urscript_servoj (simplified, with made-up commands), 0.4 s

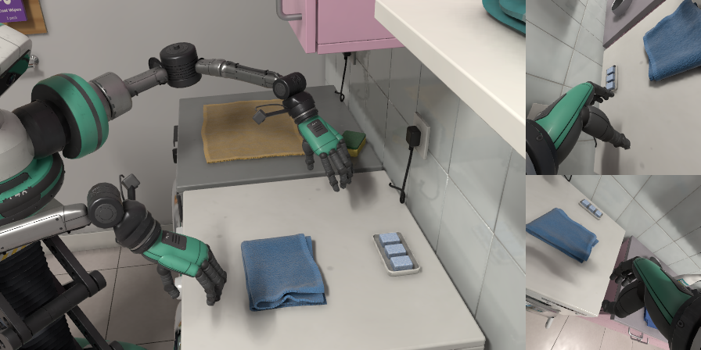R joints 108 23 -87 81 -95 61 -161, 605 37 146, 1 0 -100, 74 67 1, 44, tips 15 17 124, 21 76 125, 4 76 126, -13 77 122, -28 79 109. L joints -30 100 41 85 102 -52 -24, 559 511 113, 7 16 -98, -94 34 -1, 95, tips 15 8 124, 21 -100 126, 4 -102 126, -12 -102 122, -27 -99 105. Torso joints 198. Camera 1142 -403 786, -55 65 -53, 78 62 -5
right: servoj([1.8871, 0.3979, -1.5271, 1.4096, -1.6651, 1.0609, -2.8159])
right: rq_move(137)
right: set_thumb([0.015, 0.017, 0.124])
right: set_index([0.021, 0.076, 0.125])
right: set_middle([0.004, 0.076, 0.126])
right: set_ring([-0.013, 0.077, 0.122])
right: set_little([-0.028, 0.079, 0.109])
left: servoj([-0.5229, 1.7443, 0.7094, 1.4751, 1.7856, -0.9083, -0.4208])
left: rq_move(4)
left: set_thumb([0.015, 0.008, 0.124])
left: set_index([0.021, -0.100, 0.126])
left: set_middle([0.004, -0.102, 0.126])
left: set_ring([-0.012, -0.102, 0.122])
left: set_little([-0.027, -0.099, 0.105])
set_torso([0.198])

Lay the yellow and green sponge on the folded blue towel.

right: set_thumb([0.015, 0.016, 0.124])
right: set_index([0.021, 0.076, 0.126])
right: set_little([-0.027, 0.079, 0.109])
left: servoj([-0.4217, 1.6054, 0.6987, 1.3725, 1.6297, -0.9819, -0.4748])
left: rq_move(5)
left: set_index([0.021, -0.102, 0.126])
left: set_little([-0.028, -0.101, 0.104])
